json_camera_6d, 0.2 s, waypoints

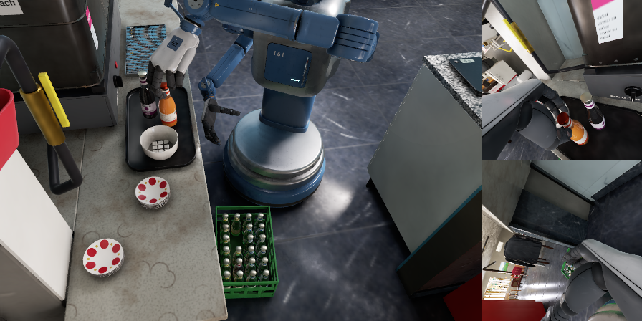R -68 -164 1666, 76 49 -43, -59 79 -16, 136, tips 21 -16 175, 30 148 177, 6 149 178, -18 150 173, -40 147 146. L -241 -236 1115, -18 60 78, 51 -62 60, 33, tips 21 -40 177, 34 -95 178, 8 -93 178, -14 -60 81, -31 -59 73. Camera 1726, 5 -63 -77
{"right": {"position": [-0.068, -0.164, 1.666], "rotation": [-0.263, -0.380, -0.887, -0.595, 0.788, -0.161], "gripper": 0.136, "thumb": [0.021, -0.016, 0.175], "index": [0.030, 0.148, 0.177], "middle": [0.006, 0.149, 0.178], "ring": [-0.018, 0.150, 0.173], "little": [-0.040, 0.147, 0.146]}, "left": {"position": [-0.241, -0.236, 1.115], "rotation": [-0.838, -0.510, 0.196, 0.514, -0.615, 0.598], "gripper": 0.033, "thumb": [0.021, -0.040, 0.177], "index": [0.034, -0.095, 0.178], "middle": [0.008, -0.093, 0.178], "ring": [-0.014, -0.060, 0.081], "little": [-0.031, -0.059, 0.073]}}

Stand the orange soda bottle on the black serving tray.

{"right": {"position": [-0.068, -0.164, 1.666], "rotation": [-0.260, -0.380, -0.888, -0.595, 0.787, -0.162], "gripper": 0.136, "thumb": [0.021, -0.015, 0.175], "index": [0.030, 0.148, 0.177], "middle": [0.006, 0.149, 0.178], "ring": [-0.018, 0.150, 0.173], "little": [-0.040, 0.147, 0.146]}, "left": {"position": [-0.241, -0.236, 1.115], "rotation": [-0.838, -0.510, 0.196, 0.514, -0.615, 0.597], "gripper": 0.036, "thumb": [0.021, -0.038, 0.177], "index": [0.034, -0.096, 0.178], "middle": [0.008, -0.094, 0.178], "ring": [-0.014, -0.058, 0.090], "little": [-0.030, -0.056, 0.081]}}
